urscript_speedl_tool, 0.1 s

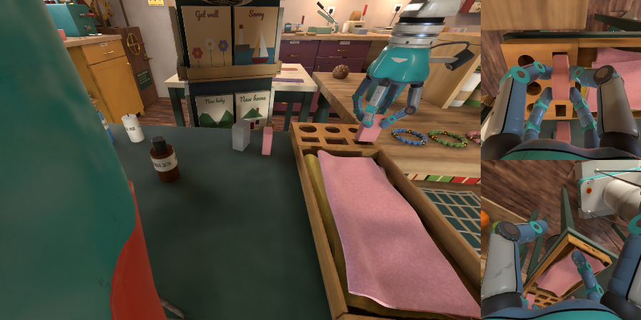R 329 82 -48, -1 100 1, -95 -1 30, 44, tips 0 -29 123, 96 0 109, 0 28 123, -95 0 110. L 268 162 339, 1 100 0, 63 -1 -78, 26, tips 0 20 123, 20 0 123, 0 -20 123, -20 0 123. Base. Head 52 38. Camera 252, 0 62 79, 100 0 0

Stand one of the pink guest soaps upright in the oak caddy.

speedl(in_tool([0.000, 0.000, 0.000, 0.00, 0.00, 0.00]), a=5) # right
rq_move(165) # right
set_thumb([0.000, 0.000, 0.000]) # right
set_index([0.000, 0.000, 0.000]) # right
set_middle([0.000, 0.000, 0.000]) # right
set_ring([0.000, 0.000, 0.000]) # right
speedl(in_tool([-0.004, -0.003, 0.022, 0.00, 0.00, 0.00]), a=5) # left
rq_move(232) # left
set_thumb([0.000, 0.000, 0.000]) # left
set_index([0.000, 0.000, 0.000]) # left
set_middle([0.000, 0.000, 0.000]) # left
set_ring([0.000, 0.000, 0.000]) # left
set_base([0.000, 0.000, 0.00])
set_head([0.00, 0.00])
